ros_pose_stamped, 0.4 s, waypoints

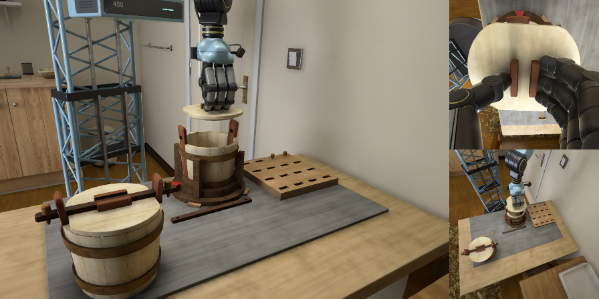R 528 3 293, 2 0 -100, 91 -42 2, 36, tips 0 -30 175, 30 29 178, 0 29 178, -30 29 178. Base. Camera 1130 -683 471, -59 73 -34, 77 63 3
pose: {position: {x: 0.5282, y: 0.0025, z: 0.2926}, orientation: {x: 0.842, y: 0.540, z: 0.008, w: 0.007}}
gripper: {position: 0.0361}
thumb: {thumb_x: 0.0000, thumb_y: -0.0302, thumb_z: 0.1750}
index: {index_x: 0.0303, index_y: 0.0290, index_z: 0.1776}
middle: {middle_x: 0.0000, middle_y: 0.0291, middle_z: 0.1776}
ring: {ring_x: -0.0303, ring_y: 0.0292, ring_z: 0.1775}
base: {forward: 0.0000, left: 0.0000, turn_left: 0.000}

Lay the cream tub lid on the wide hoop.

pose: {position: {x: 0.5187, y: -0.0016, z: 0.2714}, orientation: {x: 0.823, y: 0.568, z: 0.001, w: 0.006}}
gripper: {position: 0.0215}
thumb: {thumb_x: 0.0000, thumb_y: -0.0056, thumb_z: 0.1660}
index: {index_x: 0.0303, index_y: 0.0158, index_z: 0.1741}
middle: {middle_x: 0.0000, middle_y: 0.0159, middle_z: 0.1742}
ring: {ring_x: -0.0303, ring_y: 0.0160, ring_z: 0.1741}
